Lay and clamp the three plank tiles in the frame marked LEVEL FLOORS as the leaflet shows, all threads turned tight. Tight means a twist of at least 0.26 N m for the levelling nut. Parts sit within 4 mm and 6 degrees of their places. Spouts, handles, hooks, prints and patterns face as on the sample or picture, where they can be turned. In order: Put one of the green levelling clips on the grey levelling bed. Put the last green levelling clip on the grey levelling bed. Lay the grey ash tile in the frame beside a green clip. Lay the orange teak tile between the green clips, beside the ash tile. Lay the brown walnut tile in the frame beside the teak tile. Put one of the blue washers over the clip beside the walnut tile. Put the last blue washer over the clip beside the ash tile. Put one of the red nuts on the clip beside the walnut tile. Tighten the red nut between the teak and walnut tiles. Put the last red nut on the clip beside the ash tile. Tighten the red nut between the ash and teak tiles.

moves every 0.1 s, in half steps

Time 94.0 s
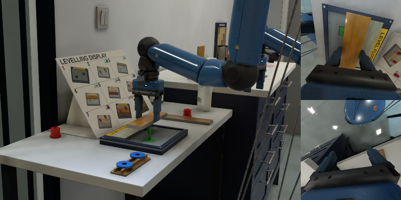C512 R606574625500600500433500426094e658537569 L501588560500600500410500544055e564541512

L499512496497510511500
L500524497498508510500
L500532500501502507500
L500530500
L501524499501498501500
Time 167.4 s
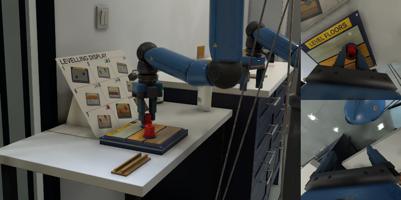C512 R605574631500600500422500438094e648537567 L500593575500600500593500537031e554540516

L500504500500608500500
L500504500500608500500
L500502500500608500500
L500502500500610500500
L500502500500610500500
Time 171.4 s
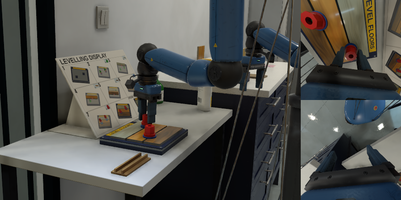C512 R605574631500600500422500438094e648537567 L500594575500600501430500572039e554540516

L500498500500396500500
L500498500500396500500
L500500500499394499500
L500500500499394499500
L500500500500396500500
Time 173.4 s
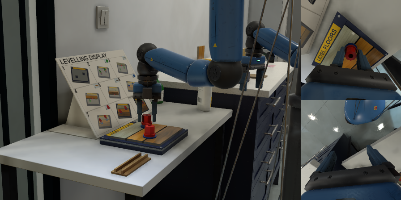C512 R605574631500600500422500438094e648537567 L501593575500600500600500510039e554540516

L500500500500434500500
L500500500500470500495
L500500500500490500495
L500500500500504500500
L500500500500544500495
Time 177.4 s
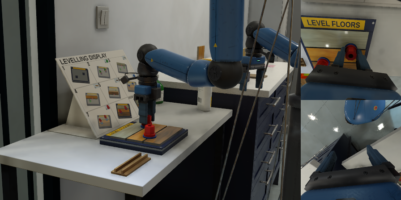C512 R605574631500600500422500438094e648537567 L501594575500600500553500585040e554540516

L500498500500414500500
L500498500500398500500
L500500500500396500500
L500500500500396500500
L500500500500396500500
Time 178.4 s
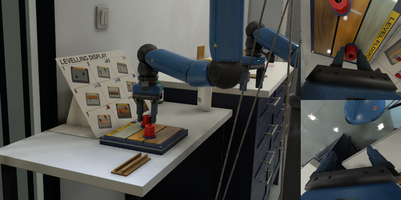C512 R605574631500600500422500438094e648537567 L501594575500600500402500519039e554540516

L500498500500396500500
L500500500500396500500
L500500500500396500500
L499500499500394500500
L500500497500396500500
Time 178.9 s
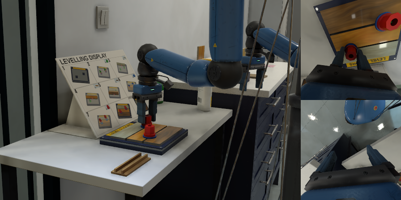C512 R605574631500600500422500438094e648537567 L500594575500600500432499427039e554540516

L501500499500396500500
L500500500500396500500
L500500500500396500500
L500498500500394500500
L500498500500394500500
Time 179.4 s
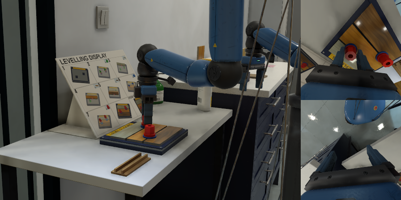C512 R605574631500600500422500438094e648537567 L501594575500600499526499403039e554540516

L500500500501396501500
L500500500501396501500
L500500500500396500500
L500500500500396500500
L501500501500396500500
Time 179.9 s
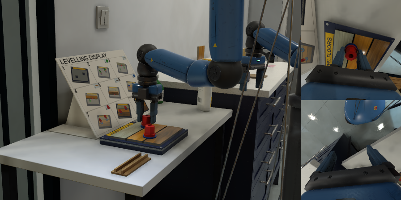C512 R605574631500600500422500438094e648537567 L500594575500600500595500470039e554540516

L501500501500396500500
L500498500500402500495
L500498500500436500500
L500500500500472500495
L501500499500488500500
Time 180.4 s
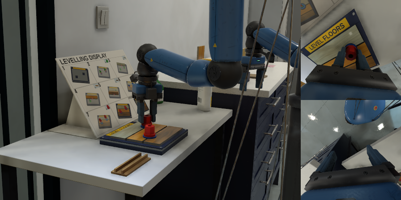C512 R605574631500600500422500438094e648537567 L501594575500600500592500539034e554540516

L501500499500502500495
L500500500500544500500
L500500500500586500495
L500500500500604500500
L500500500500606500495
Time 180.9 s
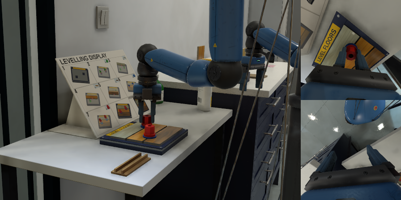C512 R605574631500600500422500438094e648537567 L500594575500600500599500488030e554540516

L500500500501606499504
L500500500501608499500
L501500501500608500500
L501500501500606500500
L500500500500606500500
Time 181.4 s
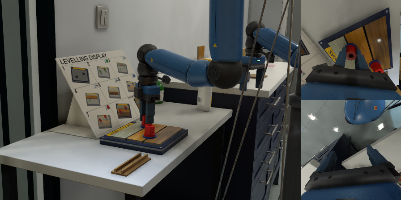C512 R605574631500600500422500438094e648537567 L500594575500600500541500409030e554540516

L501500499500606500500
L501500499500606500500
L501500499499608499500
L501500499499608499500
L501500499500606500500
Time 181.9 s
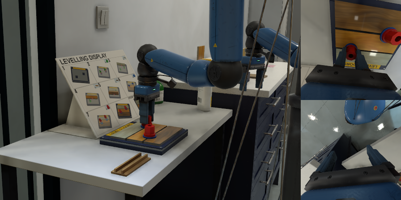C512 R605574631500600500422500438094e648537567 L500594575500600500443500418030e554540516

L501500499500606500500
L501500499499606499500
L501500499499608499500
L501500499500608500500
L501500499500606500500
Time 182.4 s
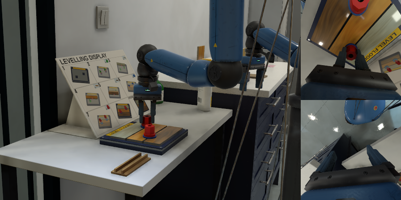C512 R605574631500600500422500438094e648537567 L501595575500600500400500507030e554540516

L500500500499606501500
L500500500499606501500
L499500499500608500500
L499500499500608500500
L500500500500606500500
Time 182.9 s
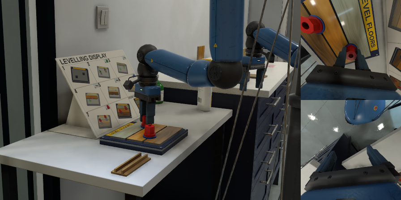C512 R605574631500600500422500438094e648537567 L501595575500600500446500584030e554540516

L500500500500606500500
L500500500500606500500
L500500500500606500500
L500500500500600500500
L500500500500562500500
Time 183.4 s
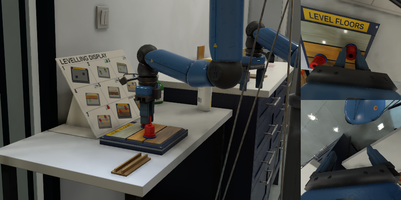C512 R605574631500600500422500438094e648537567 L501595575500600500543500590030e554540516

hold
hold
hold
L500500500500496500510
L500500500500484500509
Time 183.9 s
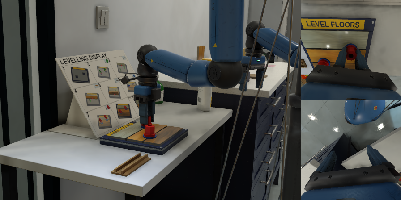C512 R605574631500600500422500438094e648537567 L501595575500600500557500582030e554540516

L500500500500446500500
L500500500500410500500
L500500500500396500500
L500500500500392500500
L500500500500392500500
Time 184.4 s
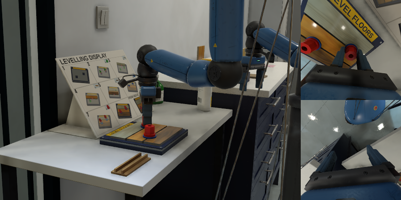C512 R605574631500600500422500438094e648537567 L501595575500600500481500598039e554540516

L500500500500394500500
L500500500500394500500
L500498500500392500500
L500498500500392500500
L501500499500392500500
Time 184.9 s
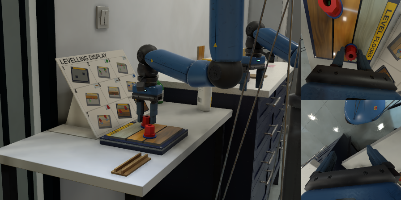C512 R605574631500600500422500438094e648537567 L500595575500600500406500534039e554540516

L501500499500392500500
L500500500500394500500
L499500501500394500500
L500500500500392500500
L500498500500392500500
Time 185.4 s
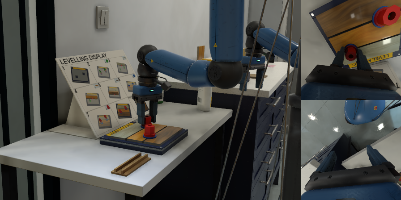C512 R605574631500600500422500438094e648537567 L501595575500600500423500436039e554540516

L500498500500394500500
L500500500500394500500
L500500500500392500500
L500500500500392500500
L500500500500392500500
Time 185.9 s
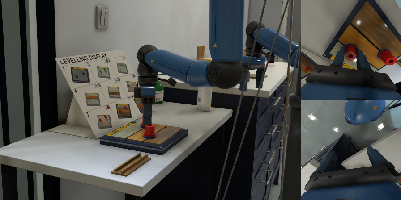C512 R605574631500600500422500438094e648537567 L501595575500600500515500401039e554540516

L500500500500392500500
L500498500500394500500
L501498499500394500500
L500500500500392500500
L500500500500392500500
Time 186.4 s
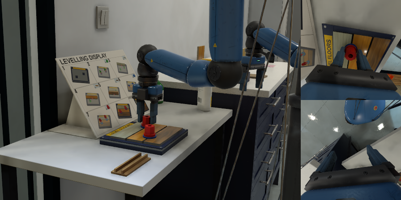C512 R605574631500600500422500438094e648537567 L501595575500600499593500463039e554540516

L500500500500400500495
L500500500500434500500
L500500500500470500495
L500498500501490501500
L501498499500502500495
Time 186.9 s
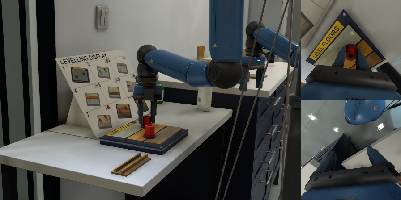C512 R605574631500600500422500438094e648537567 L500595575500600500599500515034e554540516

L501500499500542500495
L500500500500584500495
L500500500500602500500
L500502500500604500500
L500502500500604500495
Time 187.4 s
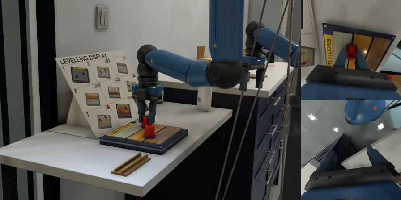C512 R605574631500600500422500438094e648537567 L500595575500600500584500446029e554540516

L500502500500604500500
L500502500500604500504
L500502500500604500500
L500502500500604500500
L501502499500604500500
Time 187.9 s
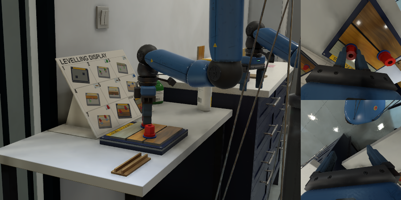C512 R605574631500600500422500438094e648537567 L500595575500600500510500400029e554540516

L501502499500604500500
L501502499500606500500
L501502499499610499500
L500502500499610499504
L499502501500610500500
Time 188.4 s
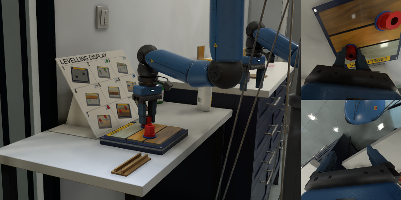C512 R605574631500600500422500438094e648537567 L501595575500600500416500445031e554540516

L500502500500608500500
L501502499500606500504
L500502500500604500504
L499502501500582500500
L501500501500556500500
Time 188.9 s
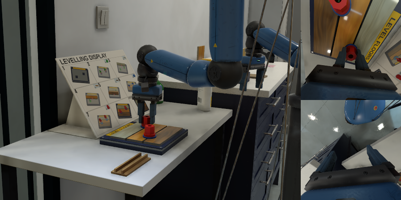C512 R605574631500600500422500438094e648537567 L500595575500600500406500534030e554540516

L500500500500530500504
hold
L500500500500506500504
hold
hold
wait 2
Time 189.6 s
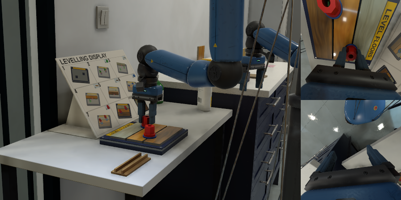C512 R605574631500600500422500438094e648537567 L501595575500600500411500545030e554540516

hold
hold
L500500500500502500512
hold
hold
hold
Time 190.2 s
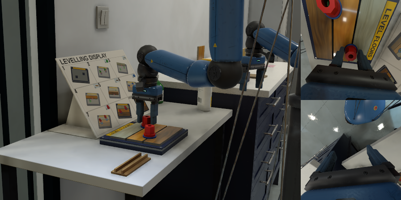C512 R605574631500600500422500438094e648537567 L501595575500600500411500546042e554540516

L501488499
L501466499
L517454489
L546452469
L565452455500500500538
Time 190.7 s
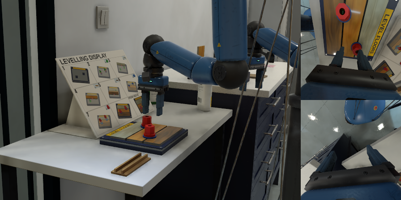C512 R605574631500600500422500438094e648537567 L507585571500600500411500546042e557540512

L571452450
L573452448
L568450453
L557454461
L541466471
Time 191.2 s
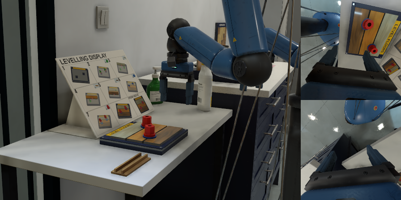C512 R605574631500600500422500438094e648537567 L525572558499600500411499546080e567535495

L524482482
L510494493
hold
hold
hold
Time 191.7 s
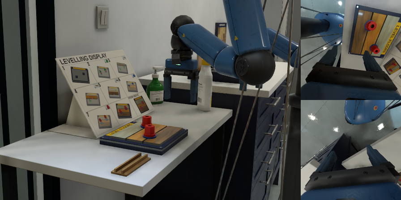C512 R605574631500600500422500438094e648537567 L527570557500600500411500546080e568533491

hold
hold
hold
hold
hold
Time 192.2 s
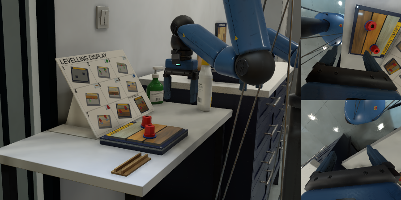C512 R605574631500600500422500438094e648537567 L527570557500600500411500546080e568533491

done
